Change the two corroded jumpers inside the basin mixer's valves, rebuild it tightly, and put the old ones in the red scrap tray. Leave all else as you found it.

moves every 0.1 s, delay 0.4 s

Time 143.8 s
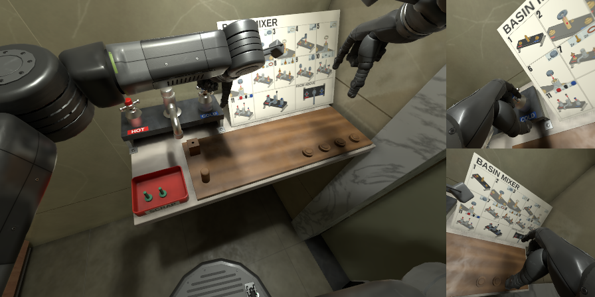C551 R567553345500600506505494600062t515494625i516599625m506543574r490540566l479539559e625539276 L495580362493599512545514412036t515488624i515417625m506456574r490460566l479461559e436537300 E489546

L483499514e492499498
L489499519e501500500
L499499520i500498501e511500502
L507500519i500497501
L514499514i500497501
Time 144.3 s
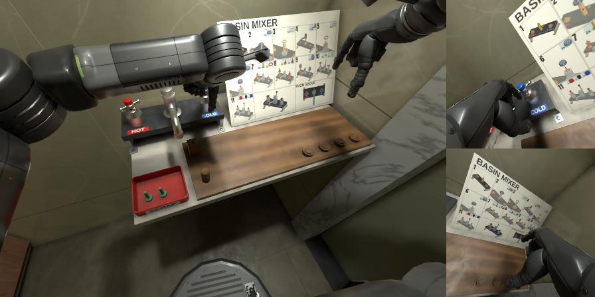C551 R567553345500600506505494600062t515494625i516599625m506543574r490540566l479539559e625539276 L485580360494599512545514412034t515488624i515421625m506456574r490460566l479461559e427537299 E489546

L518499508i500497500
L520499499
L520499491i500498500
L515499484
L508499479
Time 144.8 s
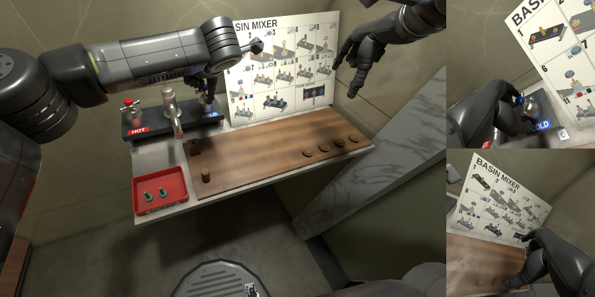C551 R567553345500600506505494600062t515494625i516599625m506543574r490540566l479539559e625539276 L488580370494599512545513412035t515487624i515420626m506456574r490460566l479461559e436538300 E489546

L499499477i501502500
L491499479i501504499e486495498
L484499484
L479499490i500504499
L478499499i499503500
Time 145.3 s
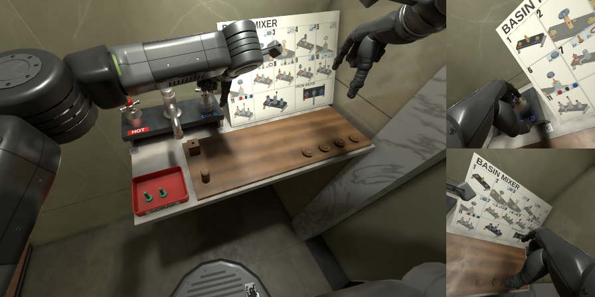C551 R567553345500600506505494600062t515494625i516599625m506543574r490540566l479539559e625539276 L496581364494599512545514412037t515487624i515415626m506456574r490460566l479461559e437538300 E489546

L479499507
L484499514i499500501
L491499519
L500499521i500497500
L508499519i500497500
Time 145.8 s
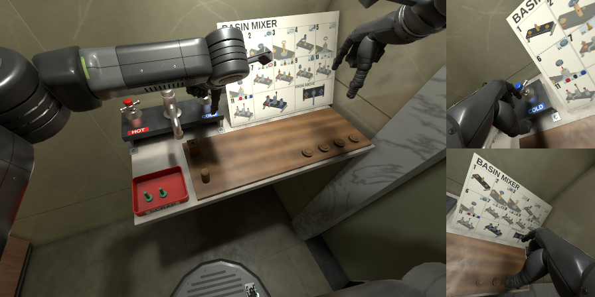C551 R567553345500600506505494600062t515494625i516599625m506543574r490540566l479539559e625539276 L487581359494599512545514412034t515488624i515421625m506456574r490460566l479461559e427538299 E489546

L515499513i500497500
L520499506i500497500
L521499497i500497500e521498502
L519499490e514496500
L513499483
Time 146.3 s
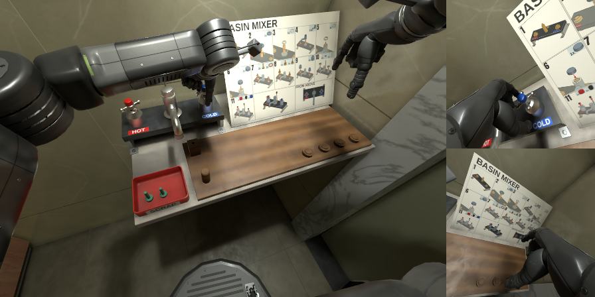C551 R567553345500600506505494600062t515494625i516599625m506543574r490540566l479539559e625539276 L486581369493599511545513412034t515487624i515421625m506456574r490460566l479461559e433539300 E489546

L507499478
L497499478i501503500
L490499479
L483499485i501504500
L479499492i500504500
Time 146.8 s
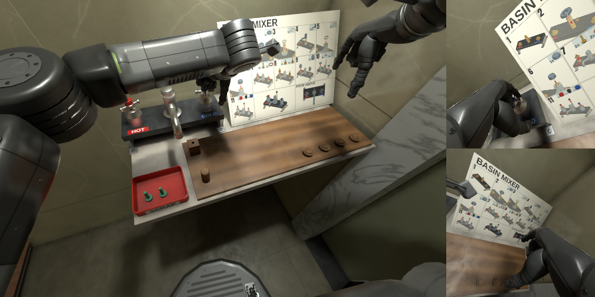C551 R567553345500600506505494600062t515494625i516599625m506543574r490540566l479539559e625539276 L496581365493599512545514412037t515487624i514415625m506456574r490460566l479461559e438538300 E489546

L477499501i500503500
L480499509
L486499516i499500500e497498499
L493500519
L502499519i499498500
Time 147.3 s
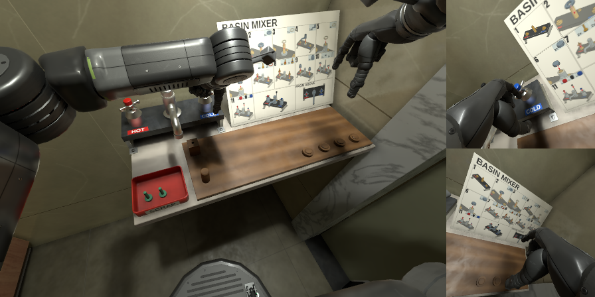C551 R567553345500600506505494600062t515494625i516599625m506543574r490540566l479539559e625539276 L489581358494599512545514412035t515488624i516420625m506456574r490460566l479461559e428538299 E489546

L509499517i499497500
L514499512i500496500
L517499506
L516499500
L513499496i501498501
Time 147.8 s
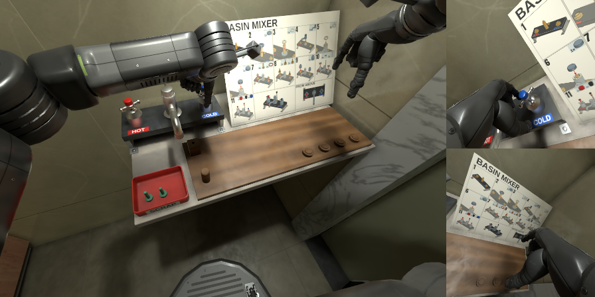C551 R567553345500600506505494600062t515494625i516599625m506543574r490540566l479539559e625539276 L485581368494599512545513412034t515487624i515422625m506456574r490460566l479461559e432538300 E489546

L511499495i502499501
L510499495i503502501
L509499495i504505500
L508499495i505507500
Li505510500
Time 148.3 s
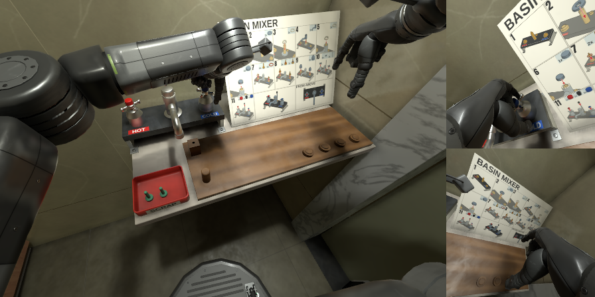C551 R567553345500600506505494600062t515494625i516599625m506543574r490540566l479539559e625539276 L492581370493599512546514412037t515487624i512415625m506456574r490460566l479461559e439539301 E489546

Li506512500
Li506514500
Li506515500
Li506516500
Li506517500
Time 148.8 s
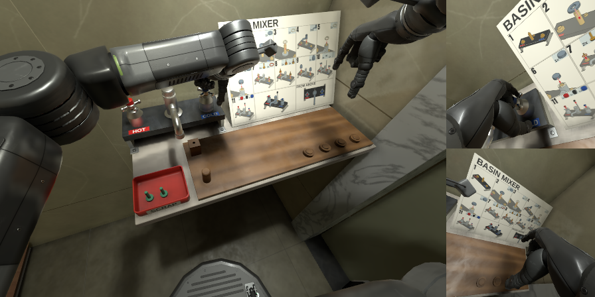C551 R568553345500600506505494600062t515494625i516599625m506543574r490540566l479539559e626539276 L493581368493599512547514413039t515488624i512411625m506456574r490460566l479461559e440539301 E489546

Li506518500
Li505519499
Li505520499
L509499496i505521499
Li505521499
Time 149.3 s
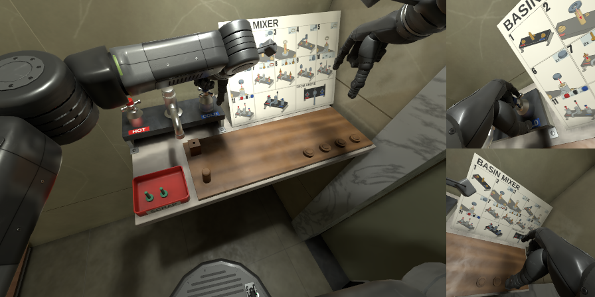C551 R568553345500600506505494600062t515494625i516599625m506543574r490540566l479539559e626539276 L493581369493599512548514413038t515488624i514413625m506456574r490460566l479461559e440539301 E489546

L506498498i505522498
L503497500
L503491500i504521498
L505482498i503519498
L506466497e503482496
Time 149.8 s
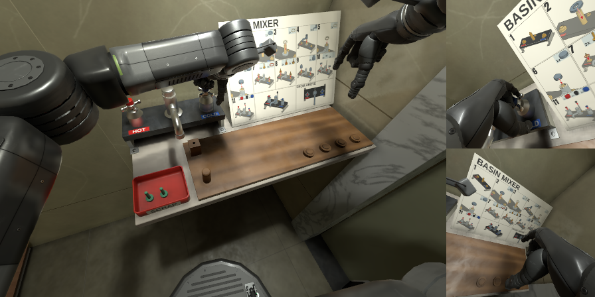C551 R568553345500600506505494600062t515494625i516599625m506543574r490540566l479539559e626539276 L493581369493599512548514413037t515487624i515415625m506456574r490460566l479461559e440539301 E489546

L503455495t500499500e504476495
L492453489500502500500t500505500i497484501e493475493
L483460479498503499500t500511500i496473502e480478492
L476469469498505498500t500516500i496470501
L473481461497506498500t500514500i498479500
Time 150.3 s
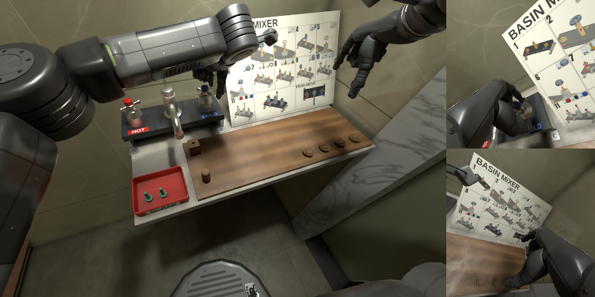C551 R568553345500600506505494600062t515494625i516599625m506543574r490540566l479539559e625539276 L493572369493599512546514412026t515487624i519436624m506456574r490460566l479461559e439532299 E489546

L471487457496506498500e457490486
L472490457496506499500e458486481
L472490456496506499500e460487479
L472490456496506499500
L472490458496506499500e465494478
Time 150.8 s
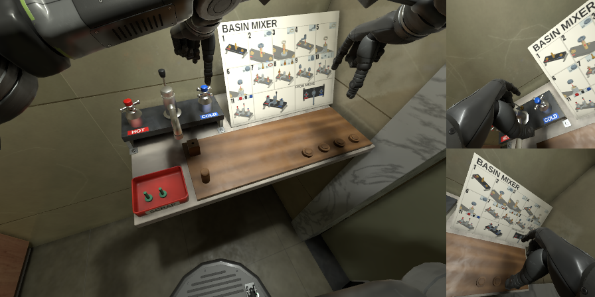C551 R567553345500600506505494600062t515494625i516599625m506543574r490540566l479539559e625539276 L483555355497600509539510408060t515504624i515402626m506456574r490460566l479461559e421524294 E489546

L474492461496505499500e468489474
L479493469496504499500e475490477
L485495477497503499500
L492497487498502500500
L497498495
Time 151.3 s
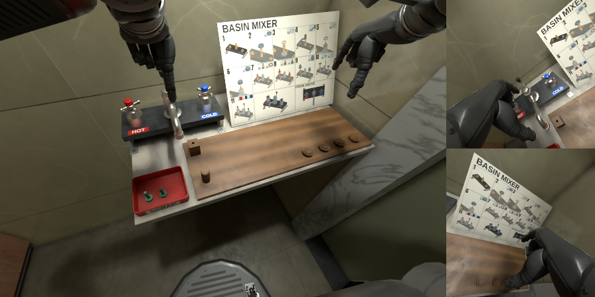C551 R567553345500600506505494600062t515494625i516599625m506543574r490540566l479539559e625539276 L468550333499600504529504404062t515506624i515401626m506456574r490460566l479461559e400519281 E489546

hold
hold
hold
hold
hold
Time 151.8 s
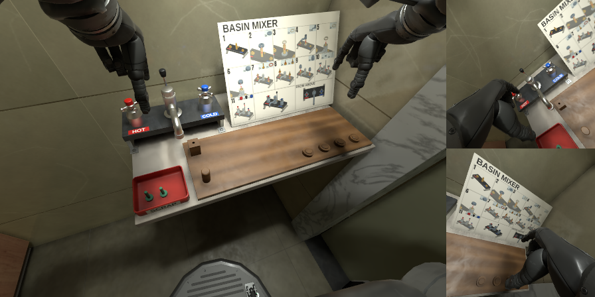C551 R568553345500600506505494600062t515494625i516599625m506543574r490540566l479539559e625539276 L463549325500600500525500403062t515506624i515401626m506456574r490460566l479461559e395518277 E489546

hold
hold
hold
hold
hold
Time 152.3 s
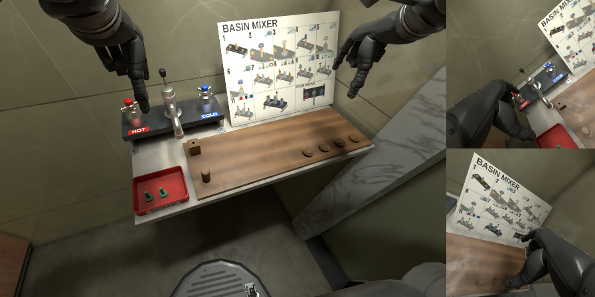C551 R567553345500600506505494600062t515494625i516599625m506543574r490540566l479539559e625539276 L463549325500600500525500403062t515506624i515401626m506456574r490460566l479461559e395518277 E489546

hold
hold
hold
hold
hold
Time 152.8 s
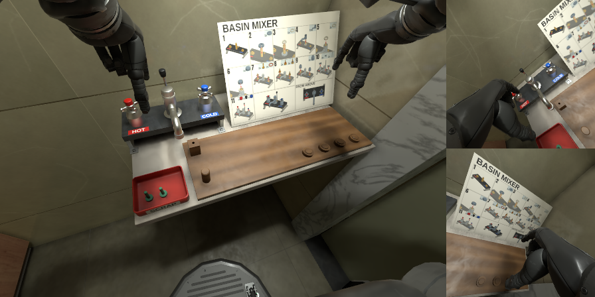C551 R567553345500600506505494600062t515494625i516599625m506543574r490540566l479539559e625539276 L463549325500600500525500403062t515506624i515401626m506456574r490460566l479461559e395518277 E489546

done
